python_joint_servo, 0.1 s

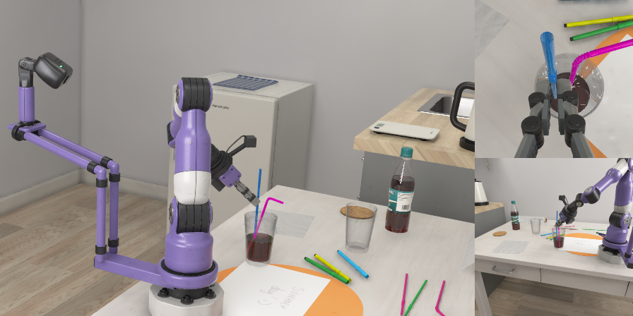R joints -38 0 133 53 26 49, 298 -9 154, 51 -50 -69, -70 -71 0, 4. Camera -1117 -572 675, 88 38 -27, 41 -91 7
arm.servo_j([-0.661, 0.005, 2.322, 0.918, 0.455, 0.861])
arm.gripper.move(0.004)

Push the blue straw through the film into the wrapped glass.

arm.servo_j([-0.661, 0.004, 2.321, 0.918, 0.457, 0.860])
arm.gripper.move(0.018)
